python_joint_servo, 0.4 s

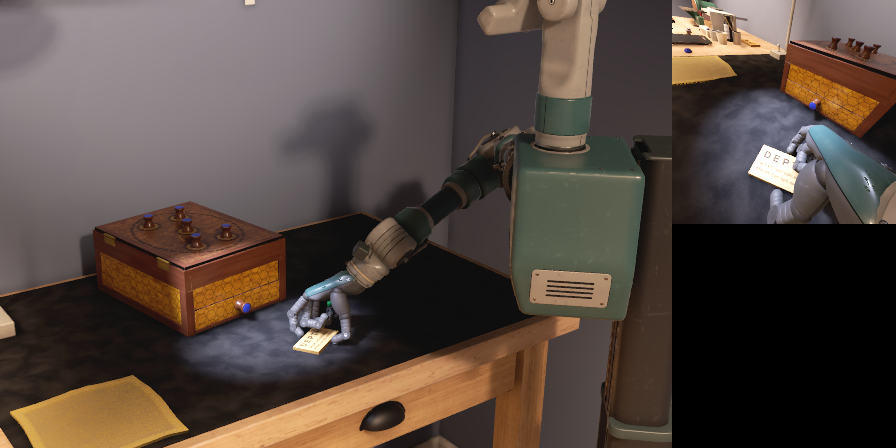R joints 27 77 -61 127 -158 40 -85, 435 -199 3, 9 42 -90, 98 -22 0, 35, tips 15 12 111, 15 81 112, 6 44 74, -10 40 66, -21 39 60. Torso joints 745. Camera 148 1267 759, 16 -93 -34, -99 -17 0
arm.servo_j([0.466, 1.343, -1.064, 2.214, -2.763, 0.694, -1.484])
arm.gripper.move(0.035)
arm.move_thumb(0.015, 0.012, 0.111)
arm.move_index(0.015, 0.081, 0.112)
arm.move_middle(0.006, 0.044, 0.074)
arm.move_ring(-0.010, 0.040, 0.066)
arm.move_little(-0.021, 0.039, 0.060)
torso.move(0.745)

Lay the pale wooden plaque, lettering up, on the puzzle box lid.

arm.servo_j([0.460, 1.333, -1.066, 2.208, -2.773, 0.695, -1.480])
arm.gripper.move(0.027)
arm.move_thumb(0.016, 0.018, 0.107)
arm.move_index(0.016, 0.075, 0.108)
arm.move_middle(0.006, 0.044, 0.075)
arm.move_ring(-0.010, 0.040, 0.067)
